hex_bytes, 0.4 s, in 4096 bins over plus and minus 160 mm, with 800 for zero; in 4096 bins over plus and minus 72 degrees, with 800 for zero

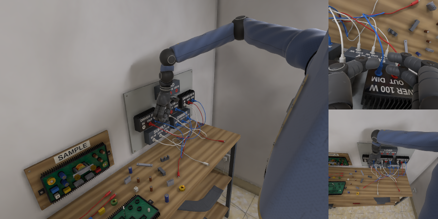R -37 512 1019, -13 99 0, -49 -6 -87, 13, tips 0 -19 158, 15 17 160, -15 17 160. Base. Camera 750, -2 40 92, 100 6 0

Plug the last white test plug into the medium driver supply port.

AA385078378385C47AEA4800800800800800800800800800800800800
